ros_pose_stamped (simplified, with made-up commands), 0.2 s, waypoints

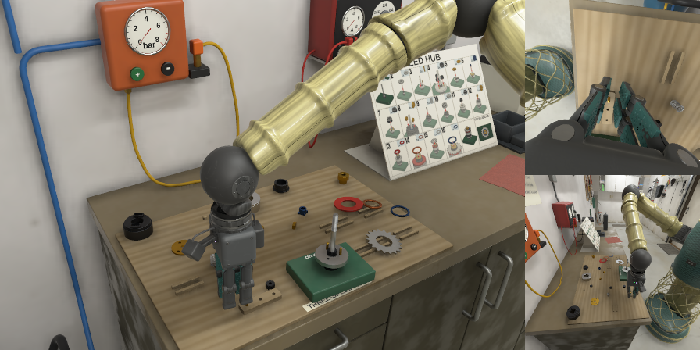R 673 -11 57, -1 -1 -100, 85 -52 0, 17. Camera 251 449 654, 53 -68 -51, -78 -62 1
pose: {position: {x: 0.6727, y: -0.0110, z: 0.0570}, orientation: {x: 0.872, y: 0.490, z: -0.006, w: 0.000}}
gripper: {position: 0.0170}

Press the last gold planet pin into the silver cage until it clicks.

pose: {position: {x: 0.6724, y: -0.0106, z: 0.0408}, orientation: {x: 0.872, y: 0.490, z: -0.005, w: 0.000}}
